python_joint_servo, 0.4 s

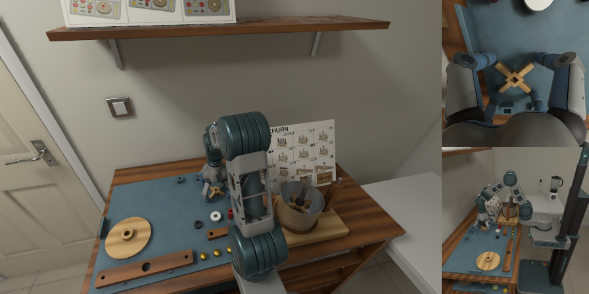R joints -3 -2 21 114 0 45 -41, 580 38 30, 0 0 -100, 70 71 0, 106, tips 0 -62 158, 62 0 157, 0 63 157, -62 0 158. Torso joints 584. Base. Head -13 38. Camera 24 144 709, 77 -18 -62, -23 -97 0
arm.servo_j([-0.057, -0.026, 0.363, 1.989, 0.004, 0.790, -0.715])
arm.gripper.move(0.106)
arm.move_thumb(0.000, -0.062, 0.158)
arm.move_index(0.062, 0.000, 0.157)
arm.move_middle(0.000, 0.063, 0.157)
arm.move_ring(-0.062, 0.000, 0.158)
torso.move(0.584)
base.move(0.000, 0.000, 0.000)
head.move(-0.229, 0.664)

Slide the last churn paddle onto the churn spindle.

arm.servo_j([-0.057, -0.027, 0.363, 1.990, 0.004, 0.786, -0.714])
arm.gripper.move(0.097)
arm.move_thumb(0.000, -0.057, 0.158)
arm.move_index(0.056, 0.000, 0.157)
arm.move_middle(0.000, 0.058, 0.157)
arm.move_ring(-0.058, 0.000, 0.158)
head.move(-0.226, 0.663)
